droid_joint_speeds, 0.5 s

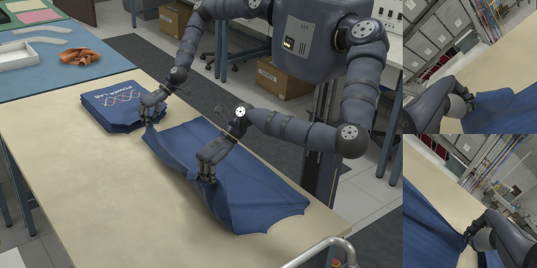R joints 24 73 -66 105 -11 -30 93, 486 -386 882, 26 -1 -97, 97 1 26, 0, tips 14 39 125, 21 52 126, 5 51 127, -12 47 121, -28 49 109. L joints 52 34 -79 107 15 -75 77, 545 95 951, 12 0 -99, -99 0 -12, 0, tips 15 -38 125, 22 -51 126, 2 -47 124, -13 -47 122, -28 -49 109. Torso joints 823. Base. Camera 1155 974 1783, -47 -70 -54, -83 56 0

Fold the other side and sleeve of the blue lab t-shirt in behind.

[0.00, 0.00, 0.00, -0.01, 0.00, 0.00, 0.00, 1.00, 0.000, 0.000, 0.000, 0.000, 0.000, 0.000, 0.000, 0.000, 0.000, 0.000, 0.000, 0.000, 0.000, 0.000, 0.000, -0.09, 0.12, -0.04, 0.40, -0.19, -0.23, 0.15, 1.00, 0.000, 0.000, 0.000, 0.000, 0.000, 0.000, 0.000, 0.000, 0.000, 0.000, 0.000, 0.000, 0.000, 0.000, 0.000, 0.002, 0.000, 0.000, 0.000]
